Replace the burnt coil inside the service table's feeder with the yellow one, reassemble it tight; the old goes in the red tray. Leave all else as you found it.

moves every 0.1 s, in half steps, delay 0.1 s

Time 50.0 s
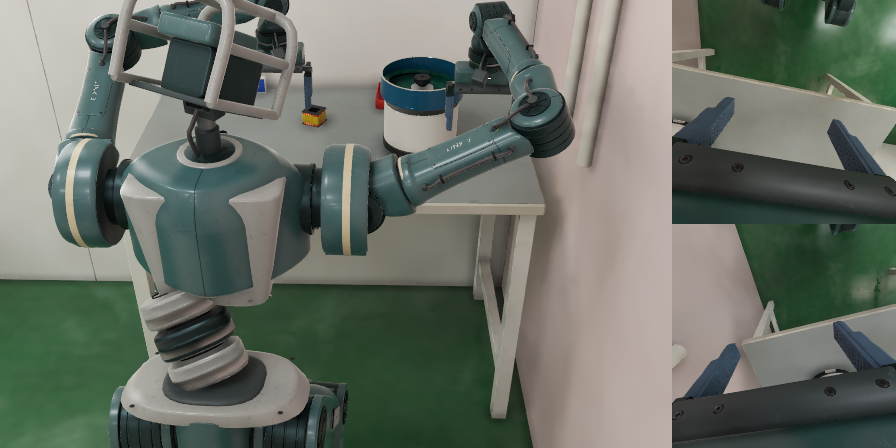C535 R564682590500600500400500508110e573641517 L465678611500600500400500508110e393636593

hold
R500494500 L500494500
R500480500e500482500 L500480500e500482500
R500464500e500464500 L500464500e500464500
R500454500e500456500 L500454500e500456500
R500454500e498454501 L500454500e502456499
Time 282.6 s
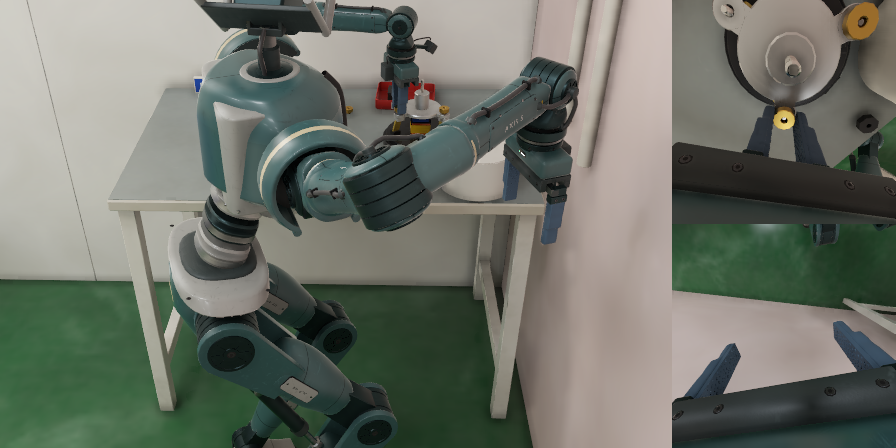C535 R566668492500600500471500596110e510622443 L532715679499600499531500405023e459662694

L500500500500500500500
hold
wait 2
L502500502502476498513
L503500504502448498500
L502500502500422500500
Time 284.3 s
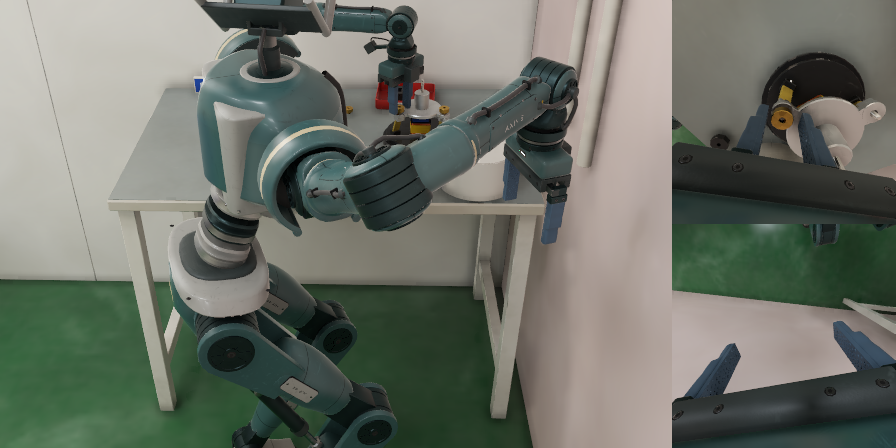C535 R566668493500600500471500596110e510622443 L533715679500600500565500576036e459662694

L500500500500392500500e500494502
L500500500500390500500
L500500500500390500500
L500500500500390500500
L500500500500392500500
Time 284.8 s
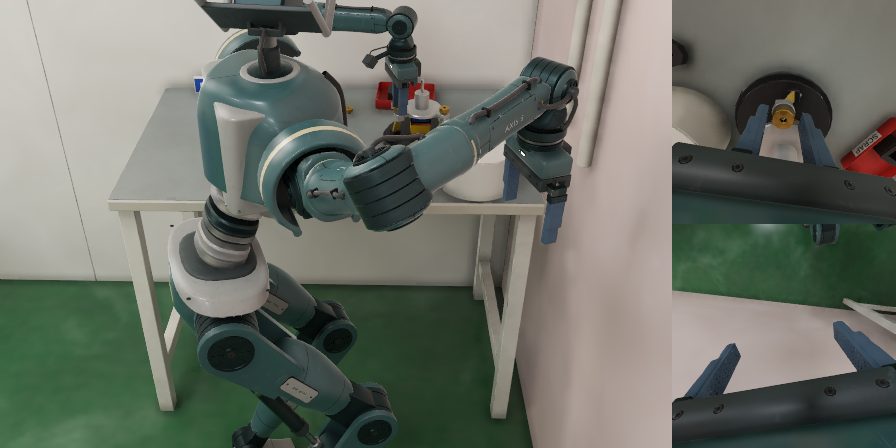C535 R566668493500600500471500596110e510622443 L533715679500600500467500594036e459662694

L500500500500392500500
L500500500500390500500
L500500500500390500500e500492502
L500500500500390500500
L500500500502392500500
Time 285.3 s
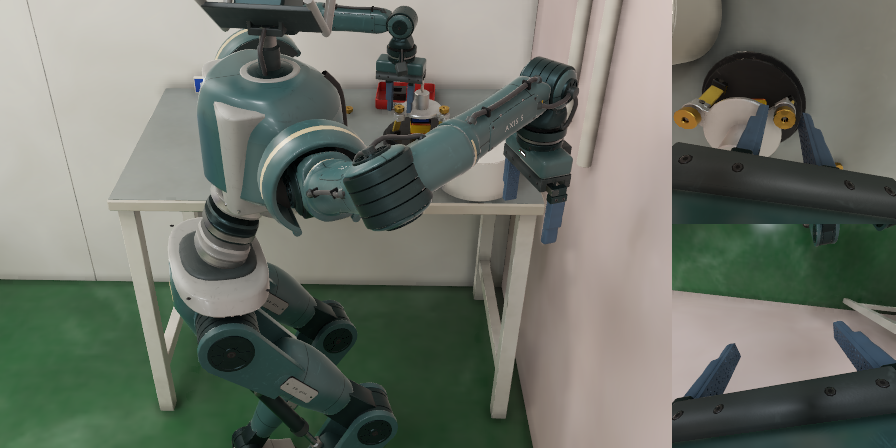C535 R566668493500600500471500596110e510622443 L533715679500600500402500519036e459662694

L500502500500402500478
L500500500500460500500
L500498500500526500500
L502498502500574498500
L502498502500600500500
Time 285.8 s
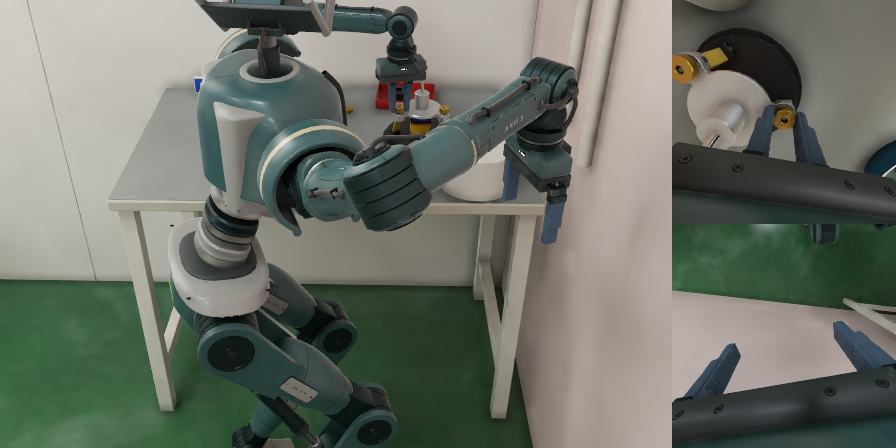C535 R566668493500600500471500596110e511622443 L532715679500600500401499485023e459662694

L502498502500608500500
L502500502500610500500
L500500502500610500500e498492502
L500500502500612500500
L500500502500612500500
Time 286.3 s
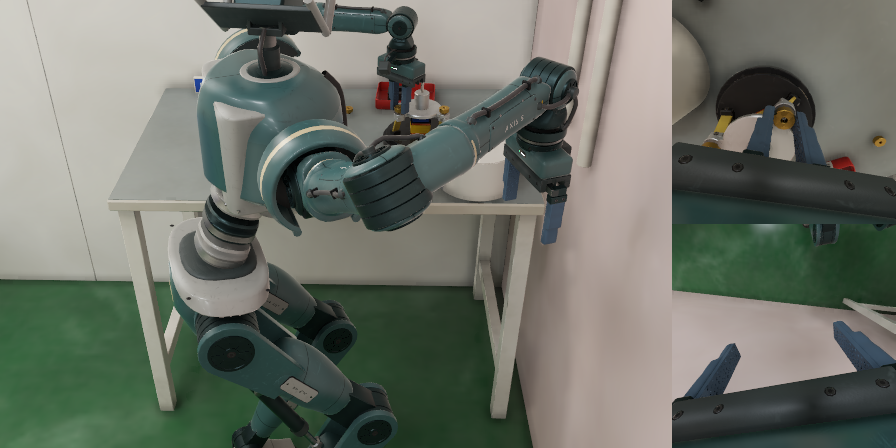C535 R566668492500600500471500596110e510622443 L533715679500600500436500577023e459662694

L500500502500612500500
L500500502500610500500
L500500502500610500500
L500500502500610500500
L499500504500610502500
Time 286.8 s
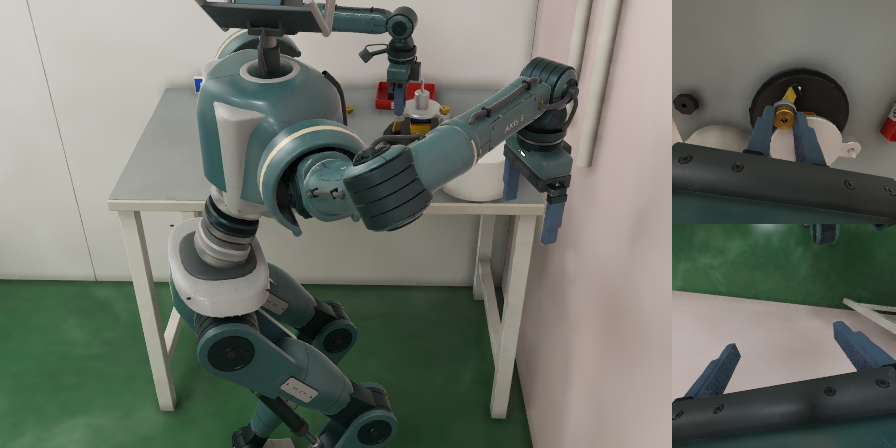C535 R566668492500600500471500596110e510622443 L533715679500600500534500594023e459662694

L499500504500612502500e502494502
L501500504500612500500
L501500504500610500500
L501500504500610500500
L501500504500610500500
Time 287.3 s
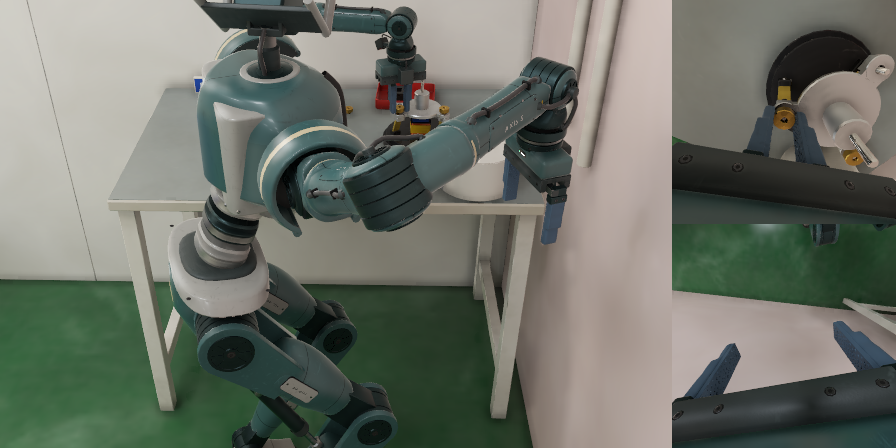C535 R566668492500600500471500596110e510622443 L532716678500600500598500518023e459662694

L501500506500612500500
L501500506500610500500
L503500506502610500500e502494502
L503500504502612500500
L503500504502602500500
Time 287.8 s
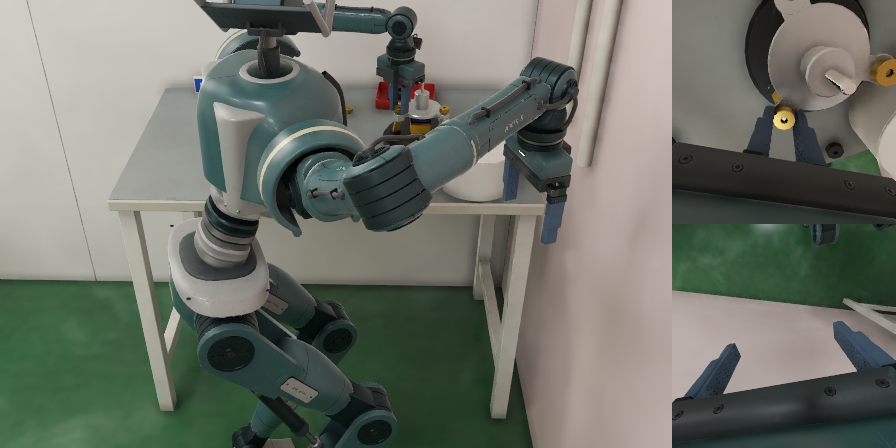C535 R566668492500600500471500596110e510622443 L532716679500600499565500424023e459662694

L503500504502564500500
hold
hold
hold
L500500500500500500500
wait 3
L502500502502478500513
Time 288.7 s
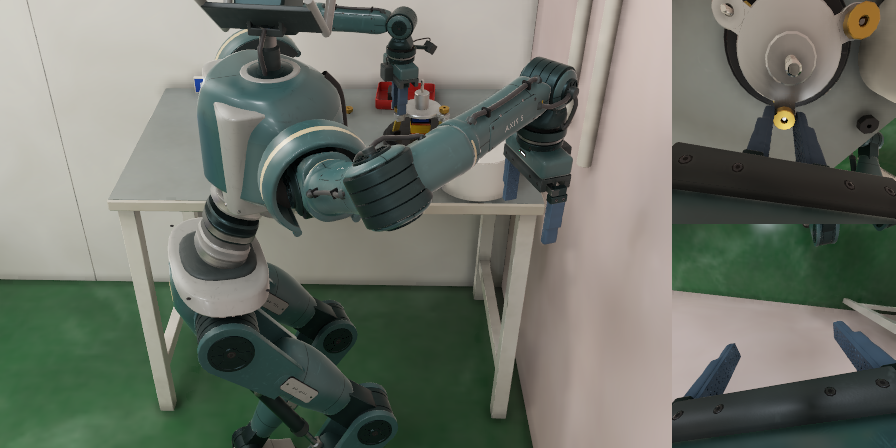C535 R566668493500600500471500596110e510622443 L532716679500600499531500405023e459662694

L503500504502450500500
L502500502500424500500
L500500500500402500500
L500500500500392500500
L500500500500392500500
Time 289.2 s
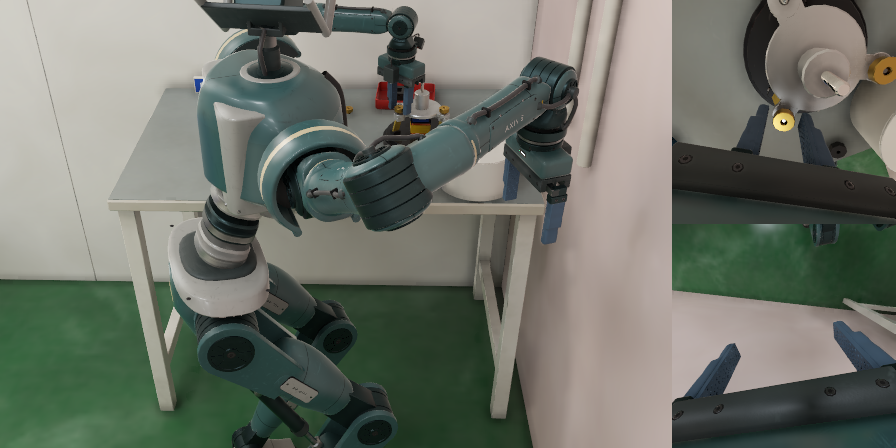C535 R566668493500600500471500596110e510622443 L533716679500600500576500436036e459663694

L500500500500390500500e500492502
L500500500500390500500
L500498500502390500500
L500500500500390500500
L500500500500392500500
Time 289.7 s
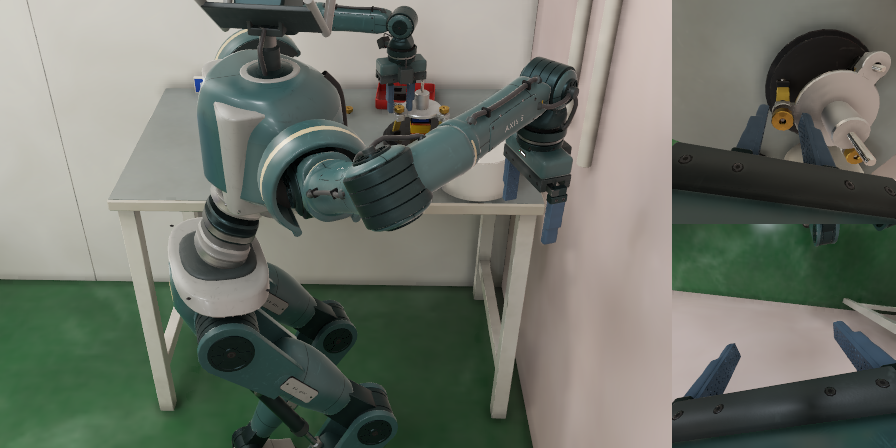C535 R566668493500600500471500596110e510622443 L533715679500600500594500534036e459662694

L500500500500392500500
L500500500500390500500
L500500500500390500500
L500500500500392500500
L500500500500390500500e500494502
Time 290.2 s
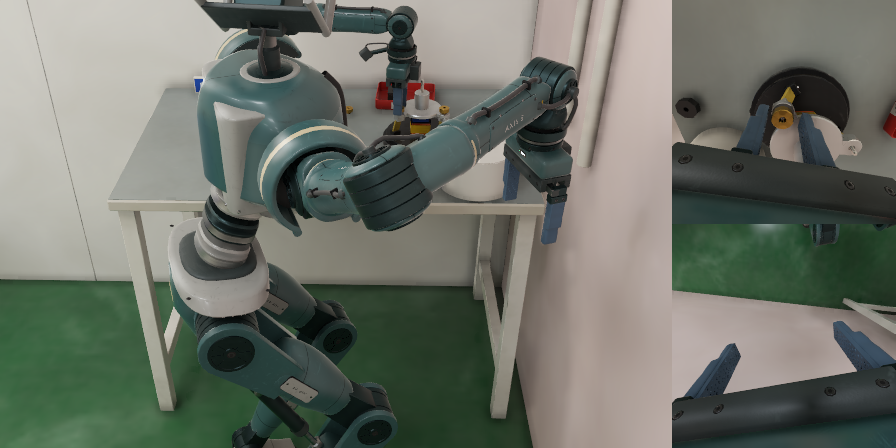C535 R566668493500600500471500596110e510622443 L533715679500600500519500598036e459663694

L500500500500390500500
L500498500502390500500
L500500500502392500500
L500500500500392500500
L500500500500390498500
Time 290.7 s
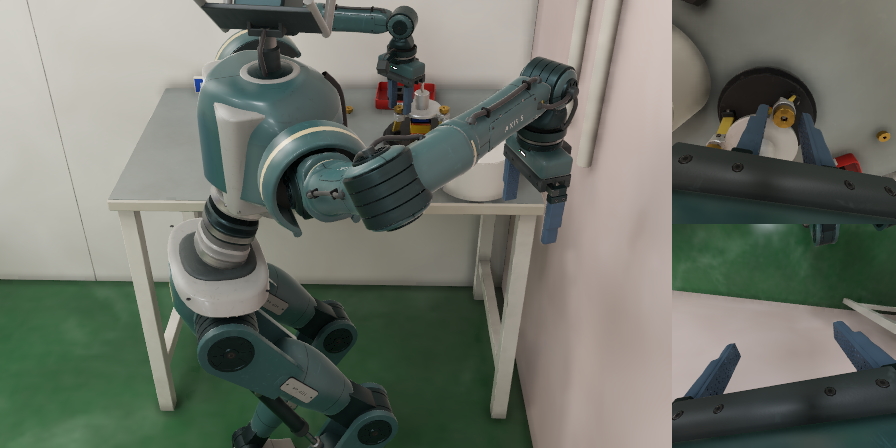C535 R566668493500600500471500596110e510622443 L533715679500600500425500566036e459663694

L500500500500390498500e498496500
L500500500500390500500
L500500500500402500478
L500500500500460500500
L500500500500526500500
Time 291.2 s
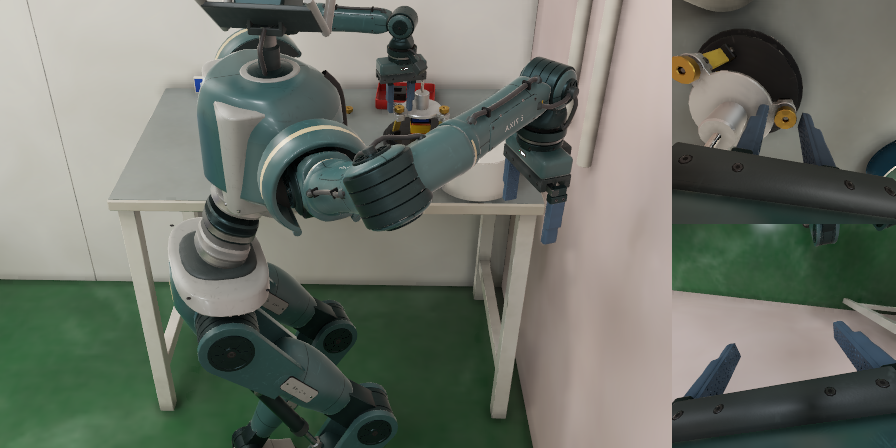C535 R566668493500600500471500596110e511622443 L533715679500600500404500471032e459663694

L502500502500574498500
L502500502500600500500
L502500500500608500500e502494502
L502500500500610500500
L500500500500610500500
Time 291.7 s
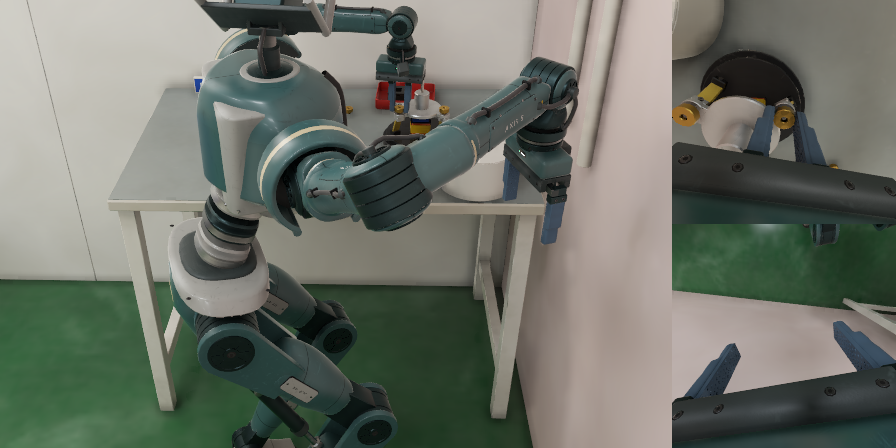C535 R566668493500600500471500596110e510622443 L533715679500600500406500535023e459662694

L500500502500610500500
L500500502500610500500
L500500502500608500500
L500500502500610500500
L500500502500610502500e500494502
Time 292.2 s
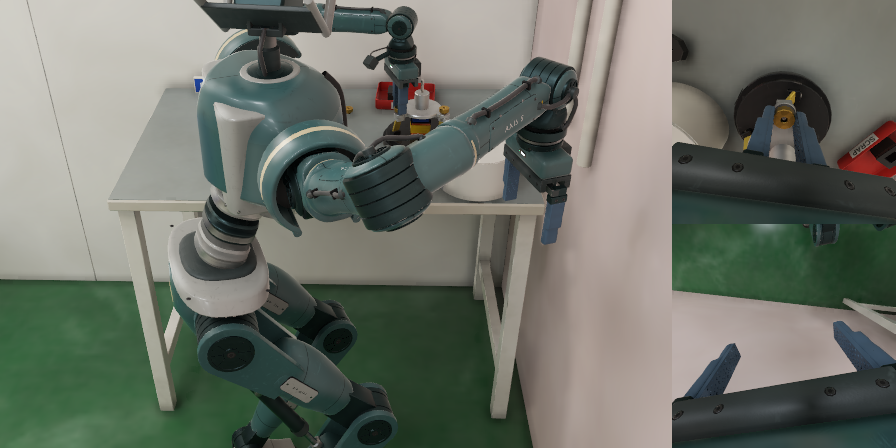C535 R566668492500600500471500596110e510622443 L533715679500600500483500599023e459663694

L500500502500610502500
L500500502500608500500
L501500504500610500500
L501500504500610502500
L501500504500610502500
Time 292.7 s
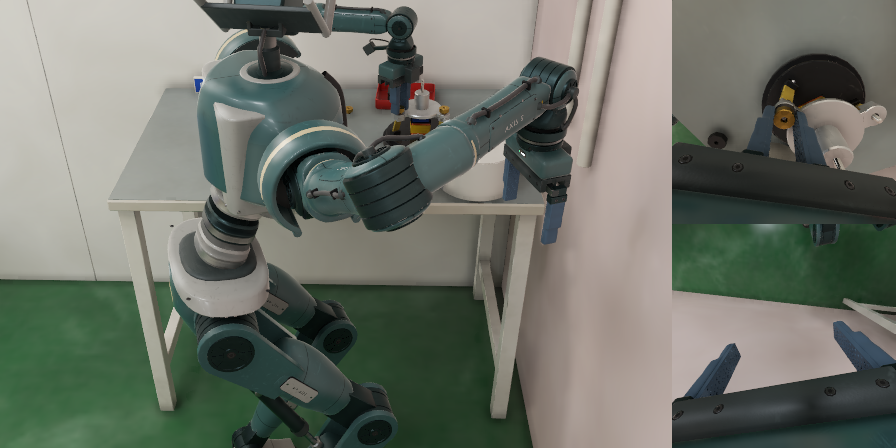C535 R566668492500600500471500596110e510622443 L533715679500600500577500564023e459662694

L501500504500608500500
L501500504500608500500e500492502
L501500504500608500500
L501500504500608500500
L503500504500608500500
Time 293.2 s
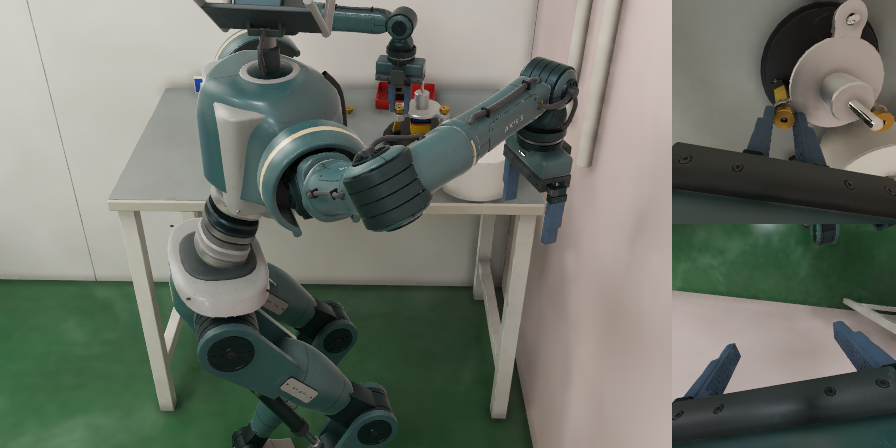C535 R566668492500600500471500596110e510622443 L532715678500600500594500466023e459662694

L503500504500610500500
L503500504500604500500
L503500504500562500500
L503500504502522500500
hold
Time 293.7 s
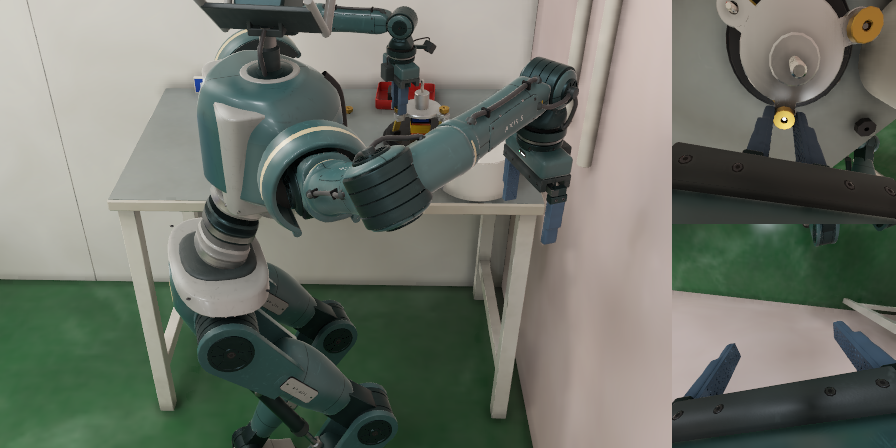C535 R566668492500600500471500596110e510622443 L532715679499600499533500406023e459663694

hold
L500500500500500500500
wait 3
L500500500500500500514
hold
hold
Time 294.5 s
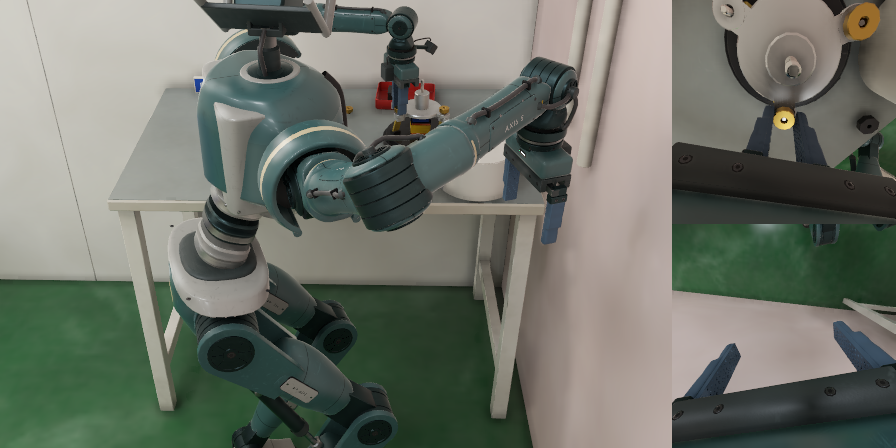C535 R566668493500600500471500596110e510622443 L532715679499600500532500405028e459663694

hold
L500492502
L501472504
L496462513502488498500
L484470532502460498500
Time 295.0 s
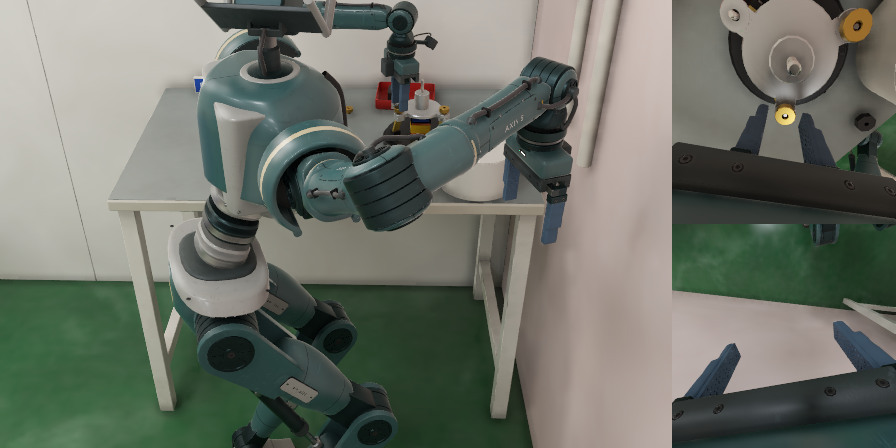C535 R566668493500600500471500596110e510622443 L532711679500600500532500405037e459662694

L471484550500432500500
L463500564500416500500
L461514571500408500500
L459520573500404500500
L459526571500404500500
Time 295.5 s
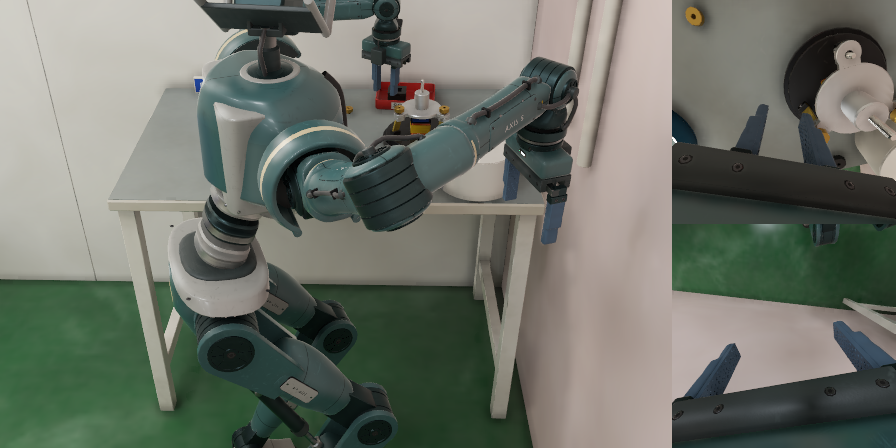C535 R566668493500600500471500596110e510622443 L523710695500600500587500451037e450661694

L462532568502404500500
L463536564502404500500
L463540564500404500500
L463544562500404500500
L463546562502402500500
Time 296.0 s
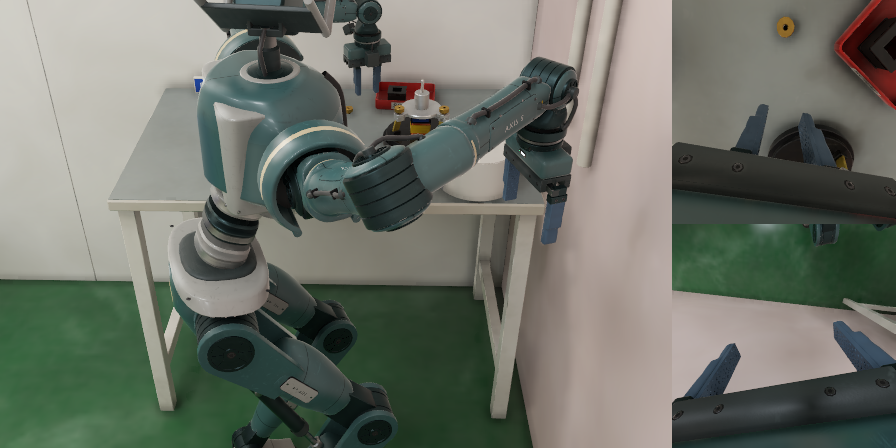C535 R566668492500600500471500596110e510622443 L513720714500600499592500540037e441662693

L463544562502404500500
L465542562500406500500
L468538555500414500500
L475530541502434500500
L485520527502458500500
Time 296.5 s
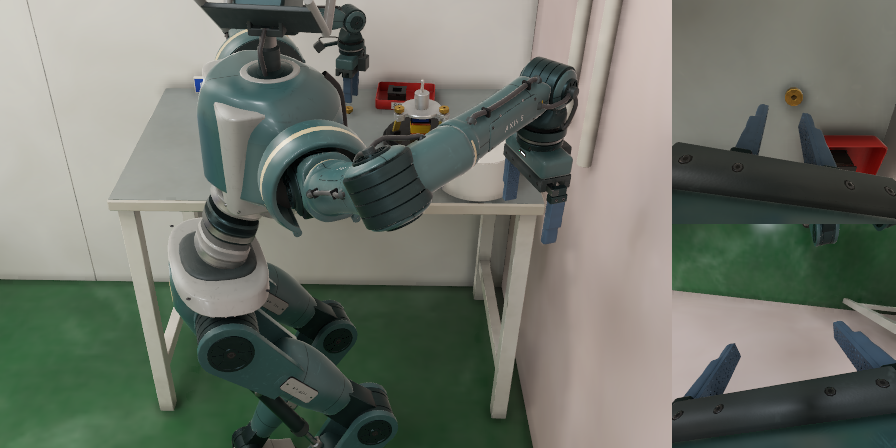C535 R566668493500600500471500596110e510622443 L504732730500600500529500596037e440662692

L494510511500480500500
hold
L500500500
hold
L500506500
L500522500
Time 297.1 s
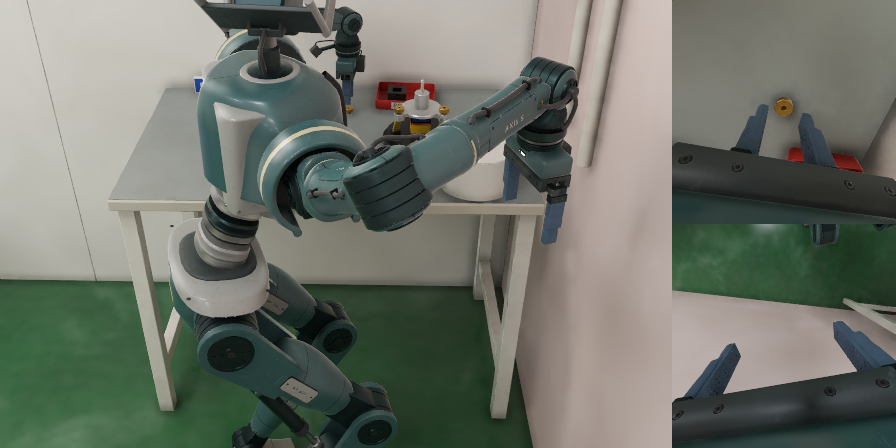C535 R566668493500600500471500596110e510622443 L502734732500600500515500599037e440663692

L500534498
L500536500
L500530500
hold
L500504500
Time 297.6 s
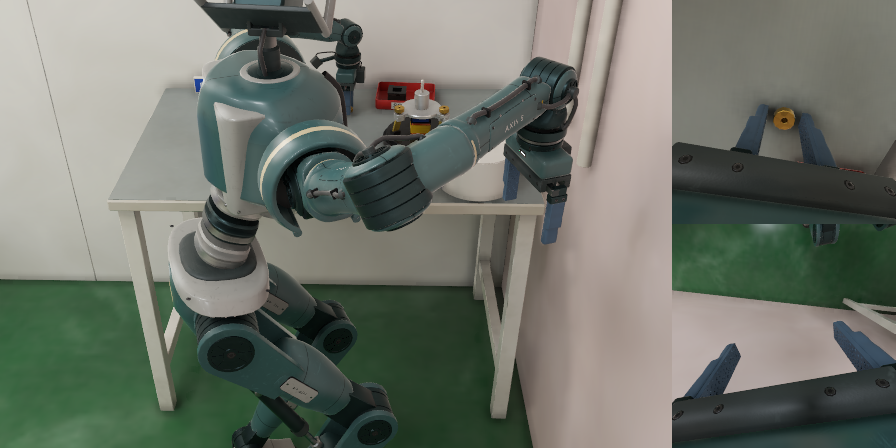C535 R566668493500600500471500596110e510622443 L502742732500600500516500599037e442664693

L500498500500502500477
hold
hold
L500500500
hold
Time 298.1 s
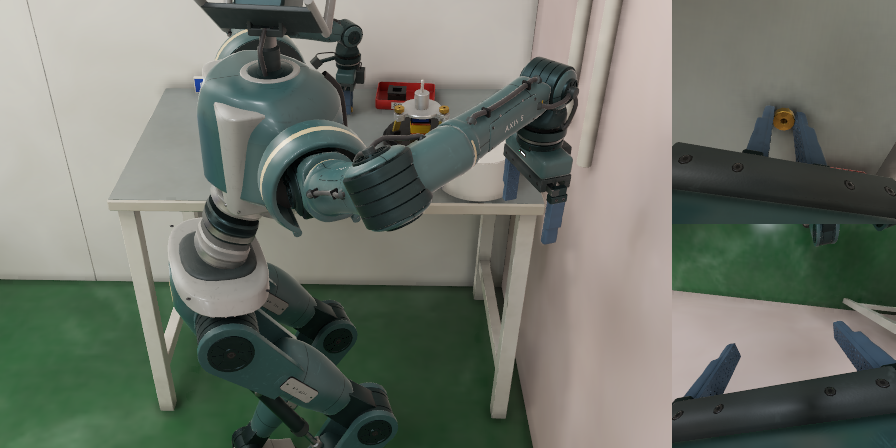C535 R566668493500600500471500596110e510622443 L502742732500600500516500599023e442664693

hold
L502478500500496500500
L506456497500490500500
L520450486500462500500
L536454475500432500500
L549458468500414500500
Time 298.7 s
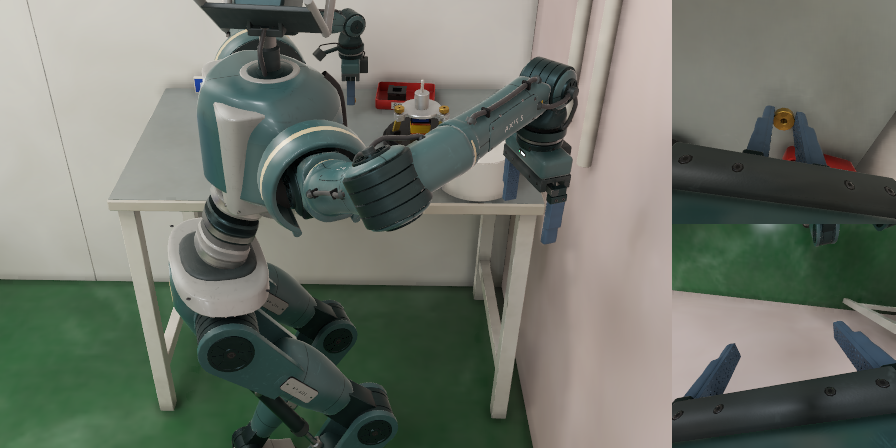C535 R566668493500600500471500596110e510622443 L505733730500600500495500600023e441663693

L552460466500404500500
L554460463500398500500
L554460463502398500500
L554460463502398500500
L554462463500398498500e540496505
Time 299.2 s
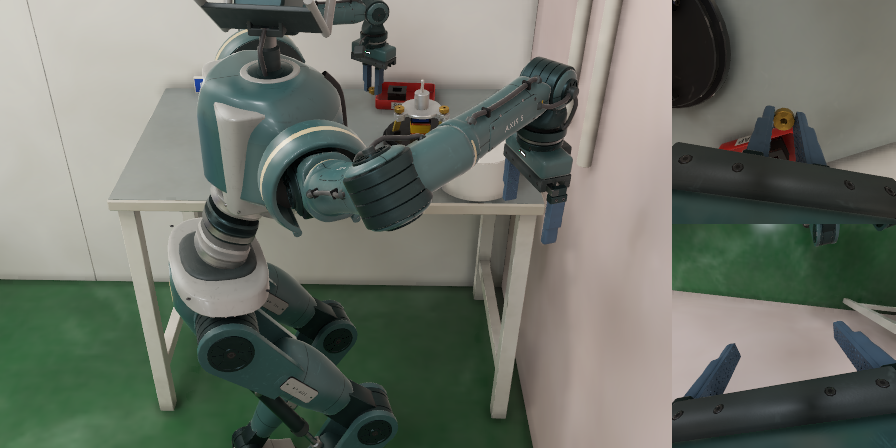C535 R566668493500600500471500596110e510622443 L520722720500600500417500556023e449664694

L556462463500398498500
L556462463500396498500
L556466461500396500500
L558472460500398500500
L559482458502400500500
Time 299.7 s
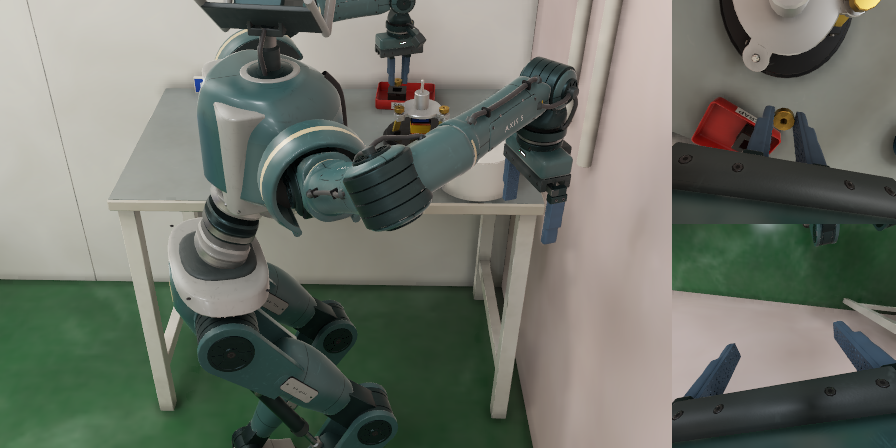C535 R566668493500600500471500596110e510622443 L535712710500600500407500464023e461664694

L558488460502404498500e554498494
L545498469500424498500e542496494
L530504478500446498500
L516504489500470498500
L506502497500490500500
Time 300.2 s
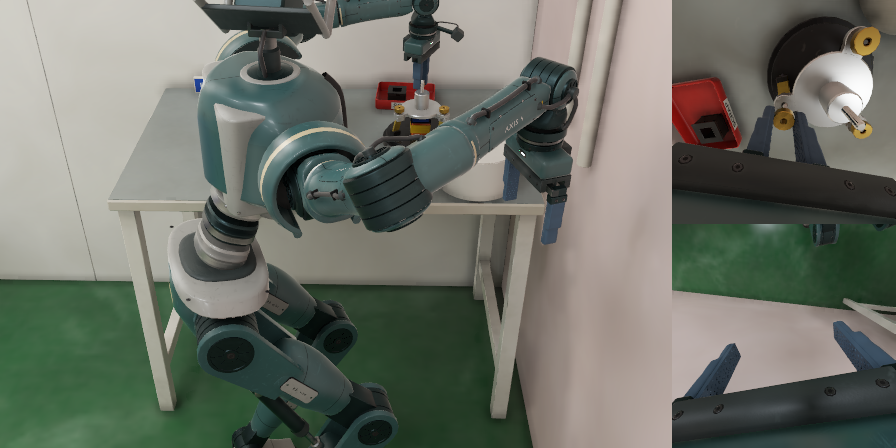C535 R566668493500600500471500596110e510622443 L547710701500600500453500412023e473664692

hold
L498500500
L498500500500500500500
hold
L500502500500498500500
L500506500500494500500
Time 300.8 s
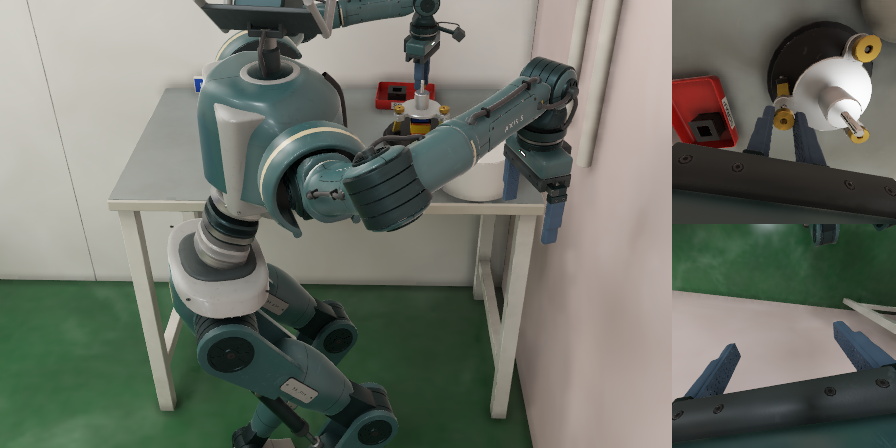C535 R566668493500600500471500596110e510622443 L547710701500600500455500411023e473664692

L500510500500492500500
L500510500
L500510500
L500510500
L500510500
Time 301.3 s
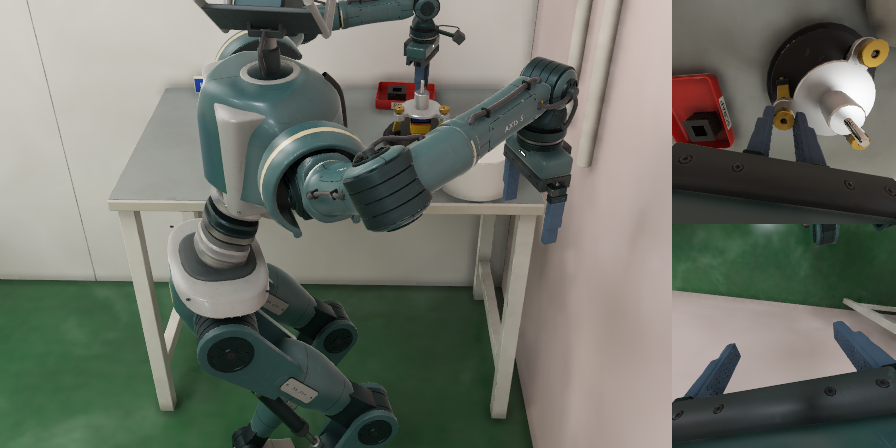C535 R566668493500600500471500596110e510622443 L547713701500600500458500409023e473665692

L500510500
L500508500
hold
hold
L500504502500544500500
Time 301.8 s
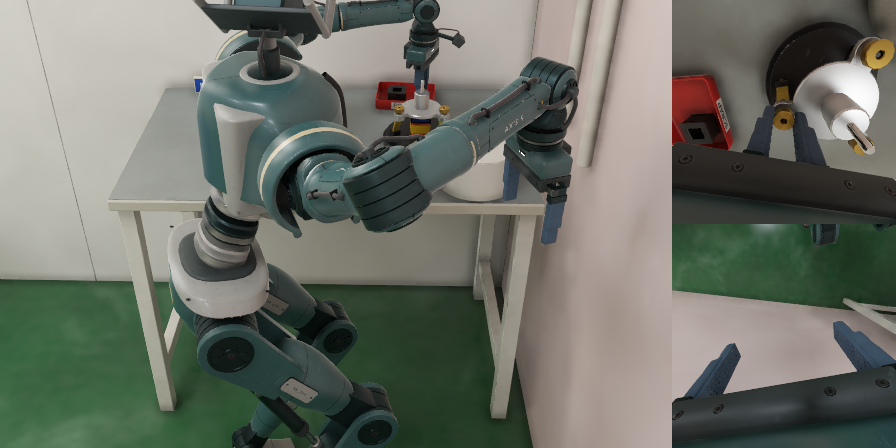C535 R566668492500600500471500596110e510622443 L547714701500600500458500409023e473666692

L500504502500590500500
L500504502500606500500
L500504502500606500500
L500504502500606500500e498496500
L500504502500608500500
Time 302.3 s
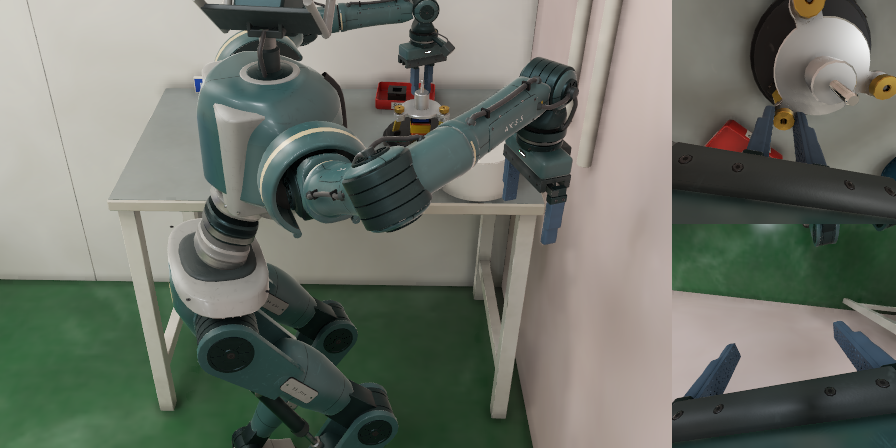C535 R566668492500600500471500596110e510622443 L547715701500600500405500469023e473666692

L500504502500606500500
L501504504500606502500
L503504504500606502500
L503504504500606500500e500496500
L502504502500606500500
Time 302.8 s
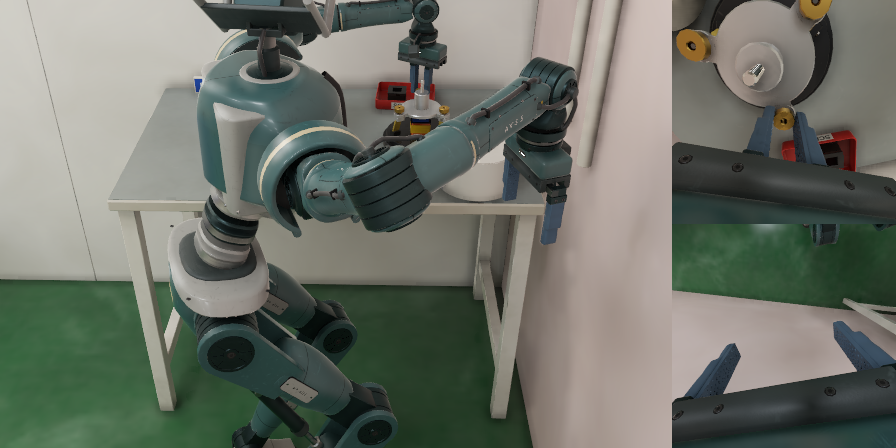C535 R565668492500600500471500596110e510622443 L547715701500600499422500563023e473666692

L502504502500606500500
L502504502500606500500
L504504501500608500500e500494500
L504504501500608500500
L504504501500606500500
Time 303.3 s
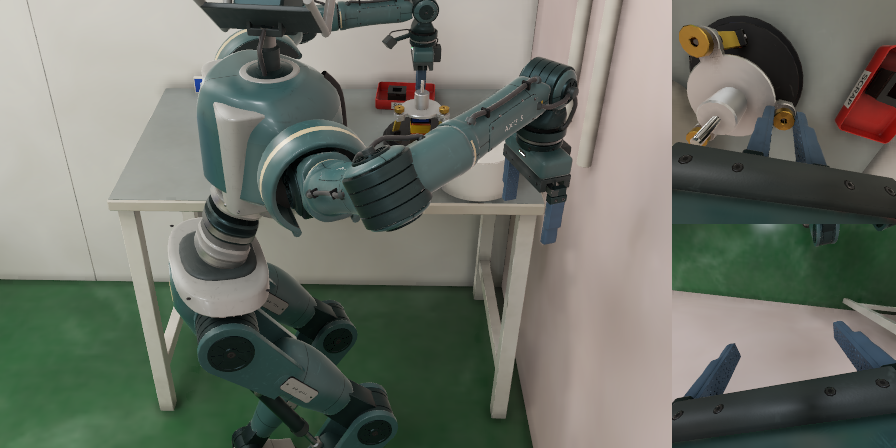C535 R565668492500600500471500596110e510622443 L547715701500600500512500599023e473665692

L504504499500606500500
L504504499500606500500
L504504499500608502500
L504504499500606502500
L502504500498606500500e504494501
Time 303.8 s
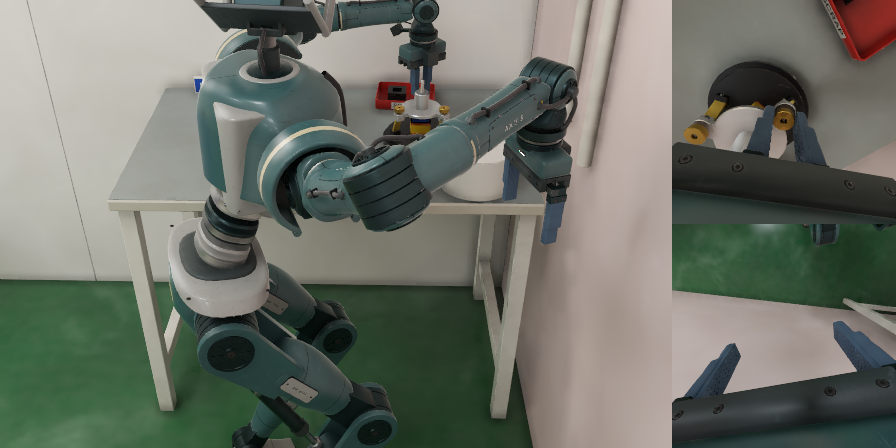C535 R565668492500600500471500596110e510622443 L547715701500600501590500544023e473665692

L502504498498606500500
L502504498500608502500
L502504498500608502500
L502504498498608502500
L500504498498600502500
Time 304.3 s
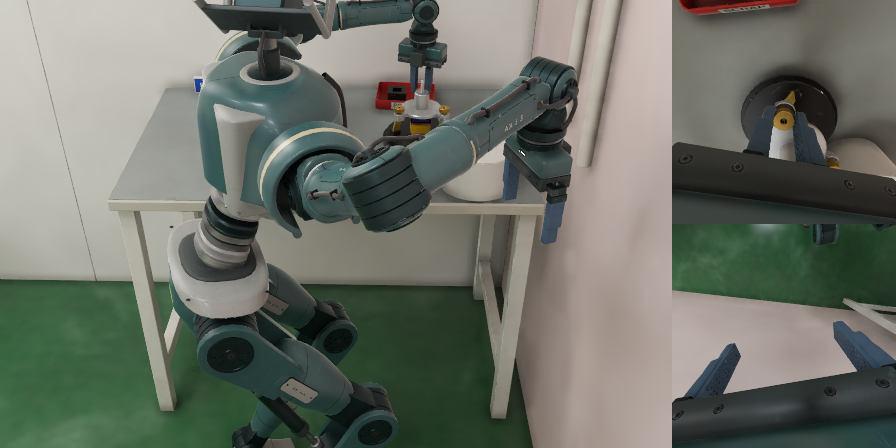C535 R566668493500600500471500596110e510623443 L547715701500600500585500448023e473665692

L500504498500562502500
hold
hold
hold
L500500500500500500500
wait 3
L500502500500478500513
